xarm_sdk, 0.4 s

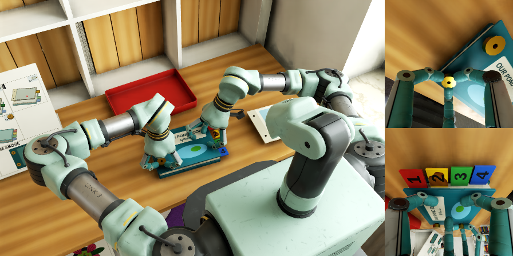R 459 -49 40, 6 40 -91, -80 56 20, 46, tips 0 -31 133, 27 16 133, -27 15 133. L 431 100 36, 0 0 -100, 93 -37 0, 21, tips 0 18 131, 16 -9 131, -15 -10 131. Base. Camera -170 299 977, 56 -28 -78, -45 -89 0
right.set_servo_cartesian([458.6, -48.6, 40.0, 167.7, 20.8, -129.5])
right.set_gripper_position(274)
right.move_thumb(0.0, -30.5, 132.9)
right.move_index(26.7, 15.8, 132.7)
right.move_middle(-27.1, 15.4, 132.7)
left.set_servo_cartesian([431.3, 99.8, 36.1, 180.0, 0.0, 68.2])
left.set_gripper_position(124)
left.move_thumb(0.0, 18.4, 131.0)
left.move_index(16.4, -8.8, 130.6)
left.move_middle(-15.3, -9.6, 131.0)
base.move(0.0, 0.0, 0.0)

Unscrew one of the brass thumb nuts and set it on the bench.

right.set_servo_cartesian([457.7, -48.7, 35.9, 167.4, 20.7, -129.6])
right.set_gripper_position(300)
right.move_thumb(0.0, -33.0, 134.1)
right.move_index(30.6, 16.9, 134.6)
right.move_middle(-27.3, 16.0, 132.3)
left.set_servo_cartesian([432.3, 99.9, 36.9, 180.0, -0.1, 124.7])
left.set_gripper_position(35)
left.move_thumb(0.0, 10.4, 125.9)
left.move_index(2.9, -3.8, 122.6)
left.move_middle(-3.8, -1.1, 122.5)
base.move(-0.1, 0.1, 0.0)
